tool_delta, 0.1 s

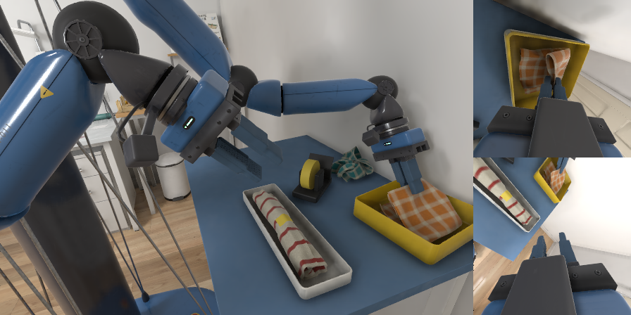R 21 141 281, 72 70 6, 69 -69 -21, 29. L 356 319 447, 21 86 -47, 35 -52 -78, 8. Base. Camera 397, -4 42 91, 100 10 0

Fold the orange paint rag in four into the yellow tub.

R500500500 L499491502501501500497 B500500500
